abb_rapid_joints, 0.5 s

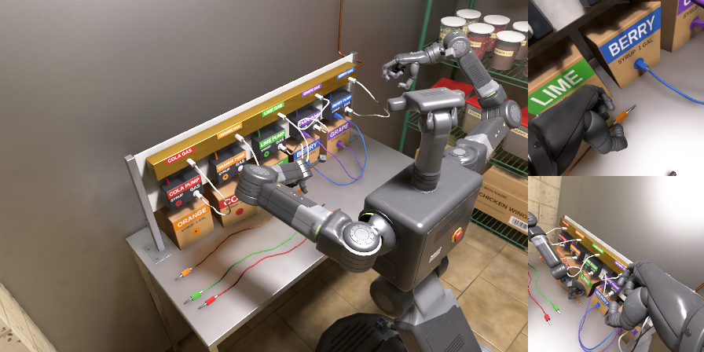R joints 83 86 -28 110 122 -77 11, 338 -316 456, 20 43 -88, 81 44 39, 19, tips 16 23 106, 17 70 108, 6 44 74, -10 40 66, -22 39 59. L joints 100 14 -120 94 52 -41 98, 511 -54 43, -5 -24 -97, -98 20 1, 18, tips 17 -23 107, 17 -70 107, 6 -43 74, -10 -40 66, -21 -39 60. Torso joints 308. Base. Camera -347 760 1103, 61 -46 -64, -64 -77 -6
T_ROB_R: MoveAbsJ [83.2,86.0,-28.5,110.0,121.7,-77.1,11.1], vmax, fine, tool0;
T_ROB_R: g_MoveTo 18.5;
T_ROB_R: Set_thumb [16.4,23.3,106.2];
T_ROB_R: Set_index [16.9,70.0,107.7];
T_ROB_R: Set_middle [6.1,43.5,74.1];
T_ROB_R: Set_ring [-9.8,40.1,65.8];
T_ROB_R: Set_little [-21.6,39.4,59.1];
T_ROB_L: MoveAbsJ [99.6,13.8,-120.4,93.9,52.5,-41.0,98.4], vmax, fine, tool0;
T_ROB_L: g_MoveTo 18.4;
T_ROB_L: Set_thumb [17.0,-23.5,106.5];
T_ROB_L: Set_index [16.9,-70.3,107.4];
T_ROB_L: Set_middle [5.8,-43.4,74.4];
T_ROB_L: Set_ring [-9.9,-40.1,66.0];
T_ROB_L: Set_little [-21.1,-38.7,59.6];
Set_torso [308.5];
Set_base [0.0,0.0,0.0];

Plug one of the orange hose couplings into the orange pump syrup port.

T_ROB_R: MoveAbsJ [82.6,86.1,-28.4,110.0,122.6,-76.2,8.7], vmax, fine, tool0;
T_ROB_R: g_MoveTo 18.6;
T_ROB_R: Set_thumb [16.5,22.6,106.6];
T_ROB_R: Set_index [17.0,70.5,107.9];
T_ROB_R: Set_middle [6.6,43.3,73.9];
T_ROB_R: Set_ring [-9.9,39.8,65.2];
T_ROB_R: Set_little [-21.7,39.4,58.6];
T_ROB_L: g_MoveTo 18.7;
T_ROB_L: Set_thumb [16.8,-23.2,106.0];
T_ROB_L: Set_index [16.4,-70.5,107.1];
T_ROB_L: Set_middle [5.8,-43.0,73.7];
T_ROB_L: Set_ring [-10.0,-40.1,65.8];
T_ROB_L: Set_little [-20.8,-38.6,59.7];
Set_base [-0.1,0.0,0.0];
